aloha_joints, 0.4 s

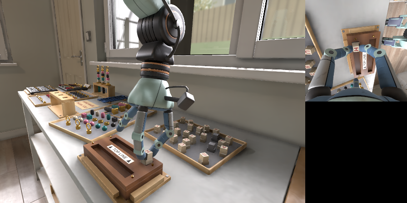R joints 7 27 109 -5 46 -148, 388 -73 819, -21 -6 -98, -80 58 14, 81, tips 0 -16 146, 15 8 148, -97 56 127. Torso joints 212. Base. Camera 183 -297 1003, 69 68 -25, 71 -71 2
[0.125, 0.475, 1.900, -0.083, 0.797, -2.583, 0.57, 0.000, -0.016, 0.146, 0.015, 0.008, 0.148, -0.097, 0.056, 0.127, 0.212, 0.000, 0.000, 0.000]

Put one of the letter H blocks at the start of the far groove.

[0.175, 0.422, 2.012, 0.025, 0.621, -2.709, 0.55, 0.000, -0.015, 0.146, 0.013, 0.005, 0.146, -0.098, 0.056, 0.126, 0.212, 0.000, 0.000, 0.000]
